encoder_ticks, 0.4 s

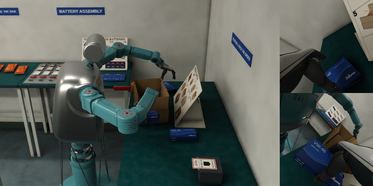R joints 103 63 -90 125 109 -58 -31, 399 -158 134, 0 0 -100, 4 100 0, 82, tips 15 -1 126, 22 97 126, 4 96 126. L joints 114 48 -119 66 80 -46 45, 684 431 96, 0 0 -100, -95 -31 0, 96, tips 16 12 123, 21 -106 124, 4 -106 126. Torso joints 222. Base. Camera 122 -1690 1066, 14 88 -45, 99 -16 -1
3225,2766,1022,3473,3293,1392,1700,82,15,-1,126,22,97,126,4,96,126,3346,2598,692,2799,2958,1525,2562,96,16,12,123,21,-106,124,4,-106,126,222,0,0,2048

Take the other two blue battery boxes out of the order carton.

3106,2814,980,3464,3220,1465,1604,67,16,27,127,20,73,128,3,90,126,3346,2598,692,2798,2958,1525,2561,96,16,12,123,21,-106,124,4,-106,126,222,0,0,2048
